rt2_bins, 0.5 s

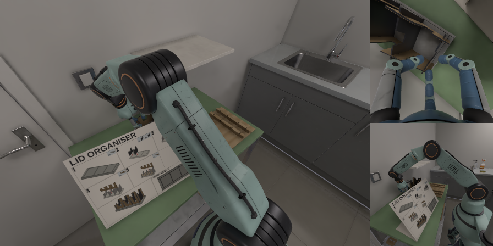R 596 -32 135, 3 -35 -94, -6 94 -35, 33, tips 0 -26 147, 22 12 146, -22 6 145. Base. Camera 30 157 685, 53 -46 -72, -65 -76 0

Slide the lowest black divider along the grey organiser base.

0 119 145 185 128 128 128 192 128 128 128 128 128 128 128 130 128 128 128 128
